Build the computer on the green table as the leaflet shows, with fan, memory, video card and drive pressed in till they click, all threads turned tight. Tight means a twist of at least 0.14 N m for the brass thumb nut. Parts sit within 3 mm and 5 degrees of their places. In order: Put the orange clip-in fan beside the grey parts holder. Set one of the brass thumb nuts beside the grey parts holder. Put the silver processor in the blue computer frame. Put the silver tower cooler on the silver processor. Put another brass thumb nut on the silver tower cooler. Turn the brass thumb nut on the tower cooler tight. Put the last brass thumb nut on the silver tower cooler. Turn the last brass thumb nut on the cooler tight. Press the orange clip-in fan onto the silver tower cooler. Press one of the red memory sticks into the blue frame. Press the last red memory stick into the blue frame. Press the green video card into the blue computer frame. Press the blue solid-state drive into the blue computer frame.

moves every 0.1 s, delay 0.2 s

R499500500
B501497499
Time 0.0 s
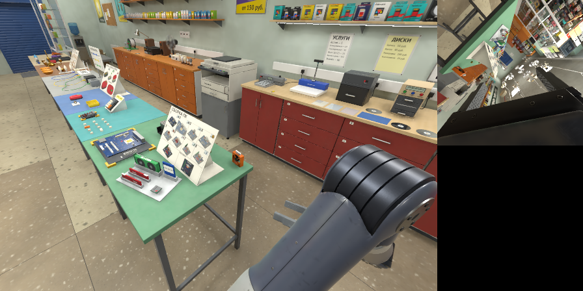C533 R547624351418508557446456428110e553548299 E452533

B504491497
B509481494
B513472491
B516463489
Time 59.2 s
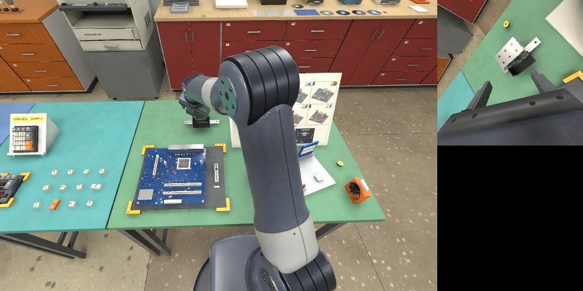C552 R476641406487586549591530471086e515544313 E500552

R507494520503488488500
R507494520503488488500
R507495518502489489500
R506499513502492492500
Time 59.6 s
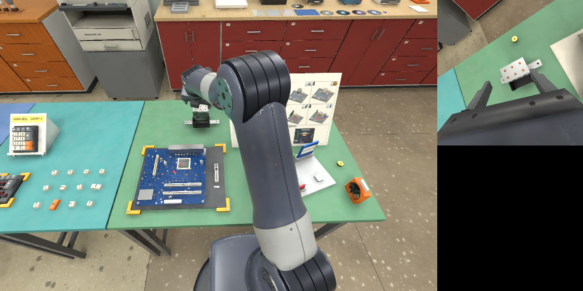C552 R479639415494586551599513490086e514548318 E500552

R504503507501496495500
R502505502501498497500
R501505500
R501503499
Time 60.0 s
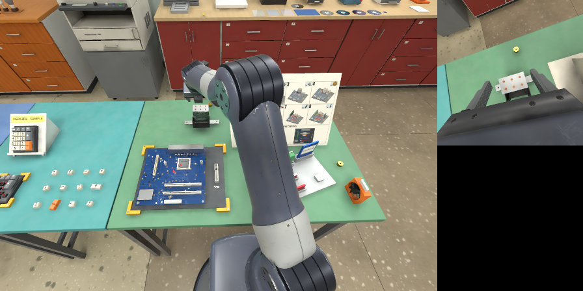C552 R481639422498585553600500503086e513552321 E500552

R501501499
hold
hold
R501499499
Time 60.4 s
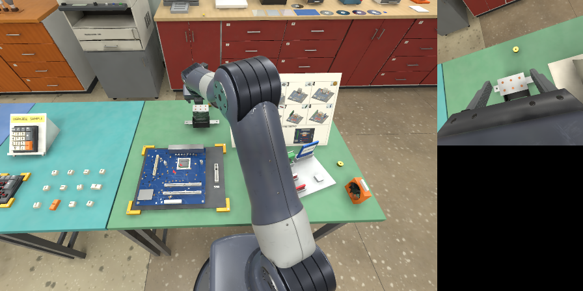C552 R481641422499585553600499503086e513552322 E500552

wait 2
R500506498
R499513497500499500500
R500516498
R501516499
R501515499
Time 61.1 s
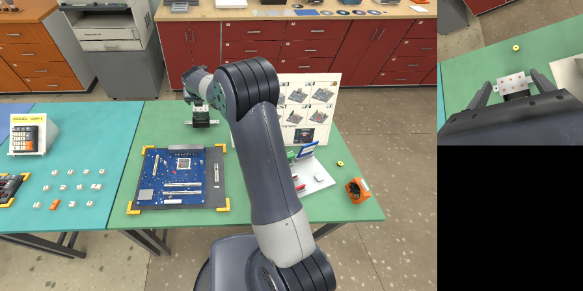C552 R480644421498585553600499504086e512553323 E500552

R500514499
R501513499
R501511499
R501506499
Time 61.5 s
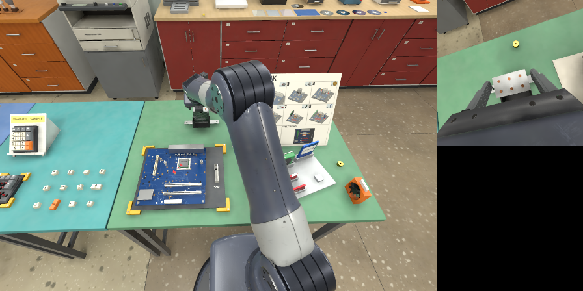C552 R480652421498585553600499504086e511557325 E500552

hold
hold
R501499499500500500460
R501499499500500500460
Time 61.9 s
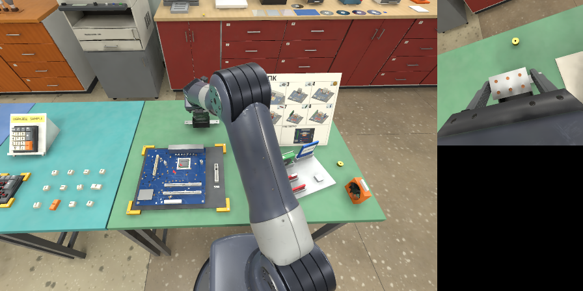C552 R480655421498585553600500504086e511558326 E500552

R501499499500500500460
R501499499500500500460
R501499499500500500490
R501499499500500500490
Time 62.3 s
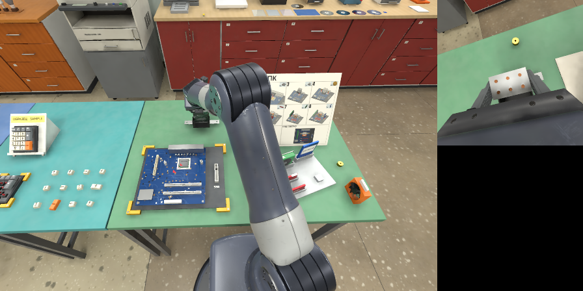C552 R480655421498585553600499504070e511558326 E500552

R501499499500500500490
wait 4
R500491495500500501500
R498482489499499502500
R494475476499498505500
R491473463498498508500
R489472457497498509500
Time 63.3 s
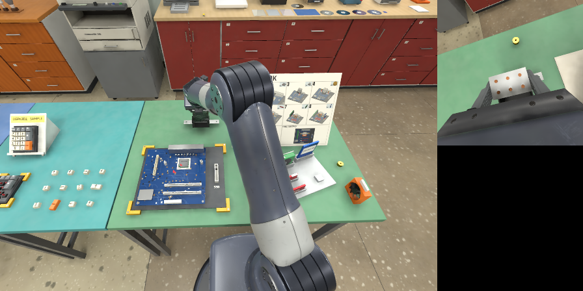C552 R480652419497585553600501505070e512555324 E500552

R488472454497498508500
R488476453497498506500
R488480451498499504500
R489486450500500500500
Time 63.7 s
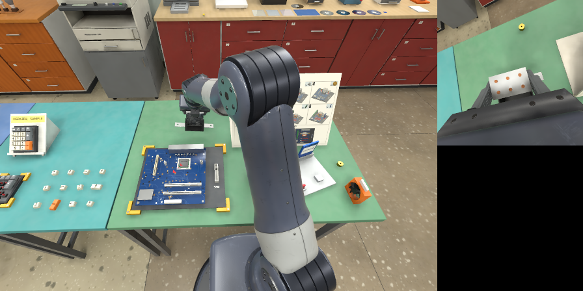C552 R475640402485586549599513507070e516542310 E500552

R490492449501501497500
R490498449503502494500
R491503451504503491500
R492507457503503491500
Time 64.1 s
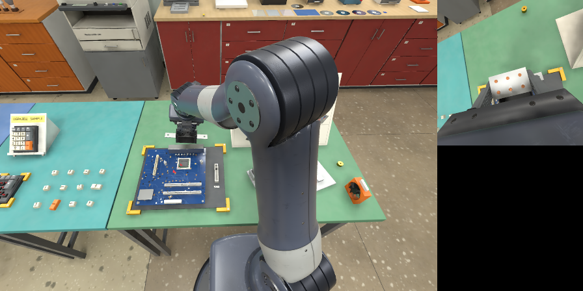C552 R470635380484586548599514507070e518534295 E500552

R495511465502502493500
R498514480502501496500
R500514493
R501509499
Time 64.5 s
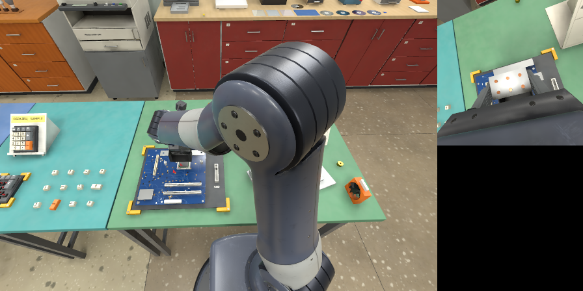C552 R466639360498585553600500504070e513532287 E500552

hold
hold
hold
hold
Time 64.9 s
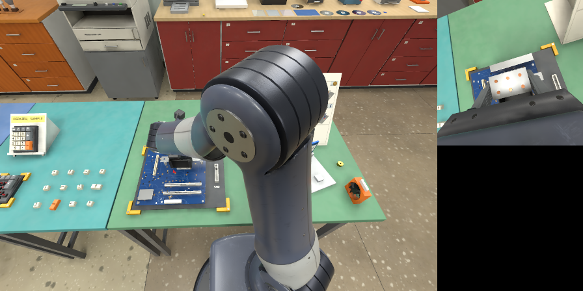C552 R466642360498584554600499504070e512533288 E500552

hold
R501499499
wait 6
R500501500
R500504501
R500504500
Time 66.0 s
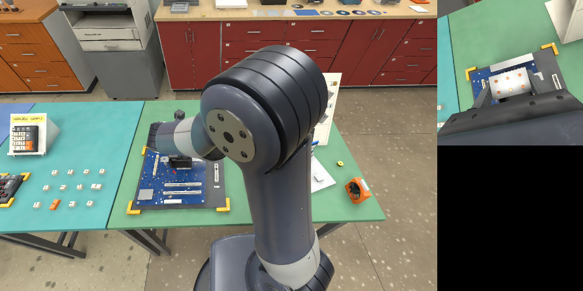C552 R466643360498584554600500504070e512533288 E500552

R501502500
R501501499
R501502499499500500500
R501503499
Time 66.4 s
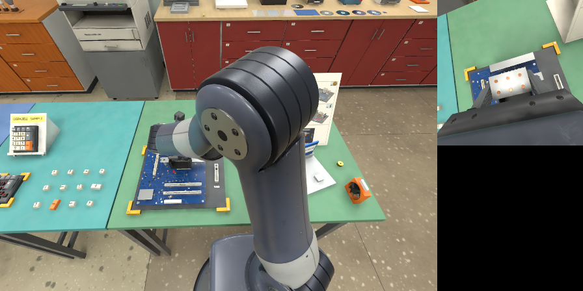C552 R466645360498584554600500504070e511534289 E500552

R501503500
R501503499
R501503499
R501502499
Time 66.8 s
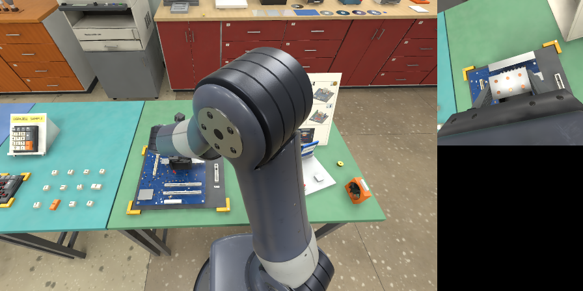C552 R466647360498585553600499504070e510534290 E500552

R501501500
R501500500
hold
hold
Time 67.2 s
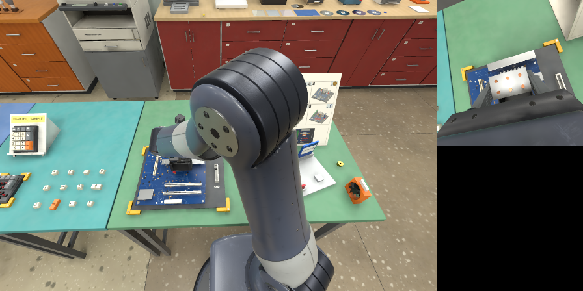C552 R466648360498585553600500504070e509535291 E500552

R501500499500500500510
hold
hold
hold
hold
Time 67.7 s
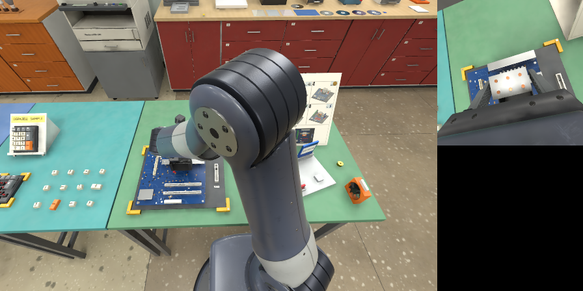C552 R466648360498585553600499504080e509535291 E500552

hold
R502487500
R502477502500500501460
R504476513500500503460
R507483528499501505462
R510492541499502507500
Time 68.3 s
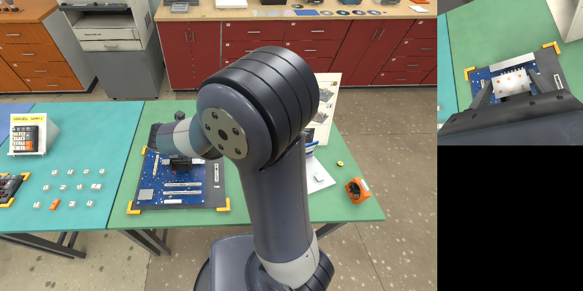C552 R466643361498585553600500504074e512533289 E500552

R513500550499502508500
R514505554499502508500
R513505553499503508500
R514504554500504507500
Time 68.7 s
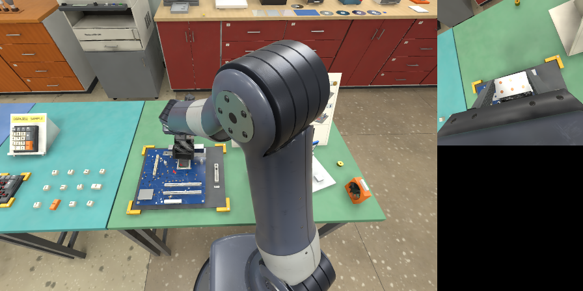C552 R470641380489586550599512501069e515536299 E500552

R514507553500504504500
R515512553501504501500
R515513552502505499500
R516512550502506497500
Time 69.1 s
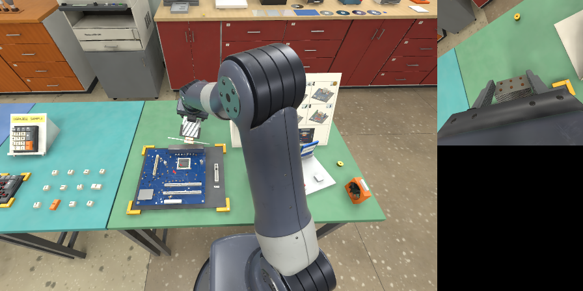C552 R475643401485586549598519496070e515543311 E500552

R516513549502507495500
R516515550502507493500
R516515550503507492500
R516515549504507492500
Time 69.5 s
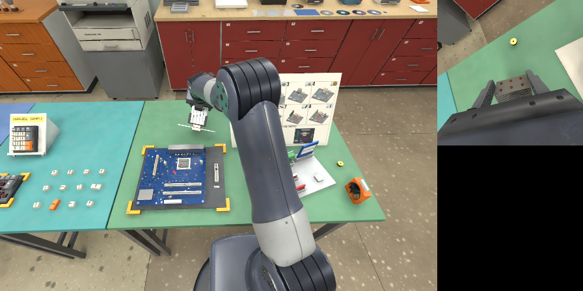C552 R481650424493585552598515488069e513556326 E500552

R515515546504507492500
R513517537505506493500
R509516525505504495500
R504509511
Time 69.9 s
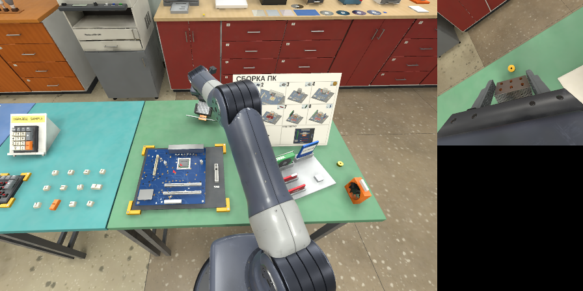C552 R488656445509584554598503478062e511577340 E500552

R501505502
hold
hold
R501489499
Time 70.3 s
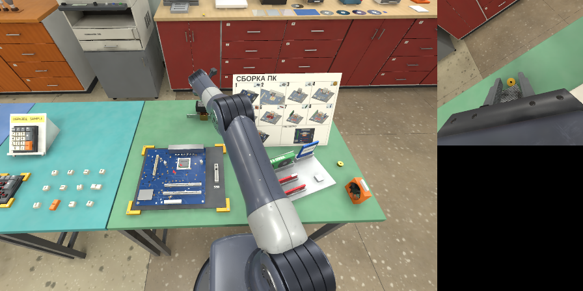C552 R490662452514581556597500475036e510587343 E500552

R501479499
R501473497499500500500
R499473495498499500540
R496482488494496501540
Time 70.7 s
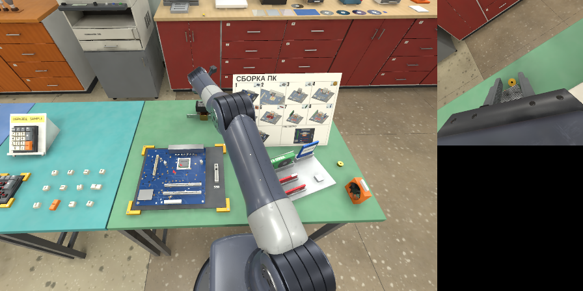C552 R490657452514581557597500475036e510585343 E500552

R494492480490494501540
R493497477488493501540
R492498476488492502532
R493499475488492502500
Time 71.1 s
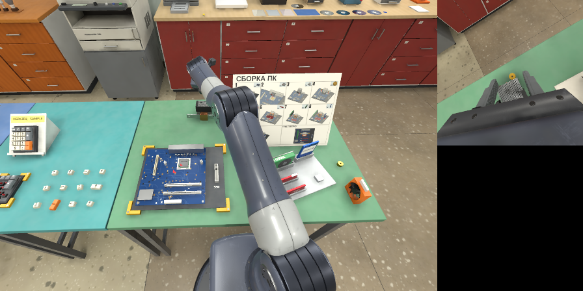C552 R488650447511586550598499480061e511579340 E500552

R494499476488493502500
R494499479489494502500
R495498484492495502500
R497498489495496502500
